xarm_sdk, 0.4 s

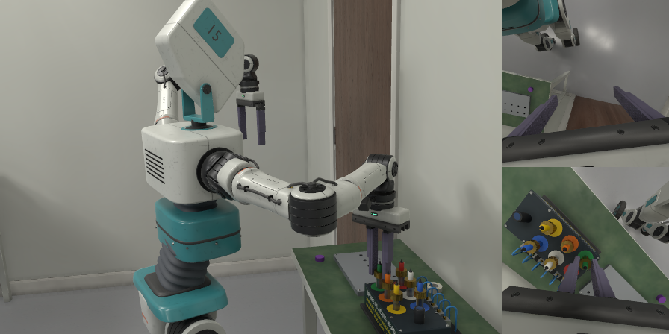R 346 -423 111, 0 0 -100, -26 97 0, 26. L 360 255 343, 0 0 -100, 0 100 0, 128. Base. Camera -417 -1294 652, 43 87 -23, 89 -45 -5
right.set_servo_cartesian([346.4, -422.8, 110.8, 179.9, 0.0, -164.9])
right.set_gripper_position(171)
left.set_servo_cartesian([359.7, 254.9, 343.3, -180.0, 0.1, -179.9])
left.set_gripper_position(850)
base.move(0.0, 0.0, 0.0)

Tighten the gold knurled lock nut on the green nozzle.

right.set_servo_cartesian([346.4, -422.9, 110.8, 179.9, 0.0, -193.7])
right.set_gripper_position(112)
base.move(-0.1, 0.0, 0.0)
